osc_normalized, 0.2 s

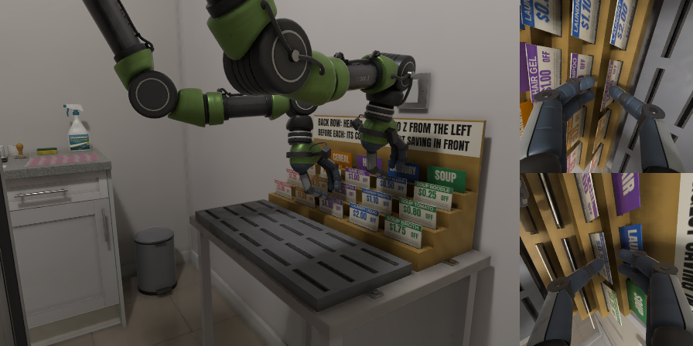R 705 -92 143, 53 15 -83, 85 -10 52, 20, tips 0 -12 145, 12 25 147, -12 24 146. L 613 18 82, 53 -15 -84, -85 -9 -52, 20, tips 0 12 145, 12 -25 146, -12 -24 146. Base. Camera 23 -637 305, 50 84 -20, 86 -51 -1

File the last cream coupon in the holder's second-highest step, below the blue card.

[-0.165, 0.005, 0.110, 0.001, -0.105, -0.021, 0.68, 0.000, 0.000, 0.000, 0.000, 0.000, 0.000, 0.000, 0.000, 0.000, -0.164, 0.000, 0.116, -0.001, -0.112, 0.016, 0.69, 0.000, 0.000, 0.000, 0.000, 0.000, 0.000, 0.000, 0.000, 0.000, 0.000, 0.000, 0.000]
